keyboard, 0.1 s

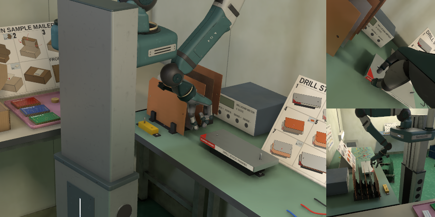R 161 748 1698, 9 100 -2, 86 -7 50, 8, tips 15 30 124, 16 63 125, 6 44 74. Base. Camera 849, 2 38 93, 100 -5 0

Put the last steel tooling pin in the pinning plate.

> a16 f2 w11 q4
